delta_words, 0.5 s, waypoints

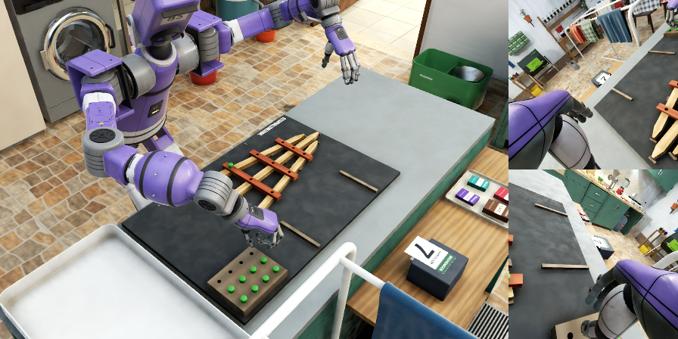R 15 924 801, 1 100 1, 100 -1 9, 22, tips 15 29 124, 24 66 125, 6 65 125, -10 40 66. L 253 778 1363, 0 100 0, -54 0 84, 96, tips 15 12 123, 21 -106 124, 4 -106 125, -13 -107 122. Base. Camera 1007, 0 65 76, 100 0 0

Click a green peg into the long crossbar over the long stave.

R right 6 down 26 near 24 tipnear 1 cw 2 open 1t500500500i500500500m500500500r500501499 L right 0
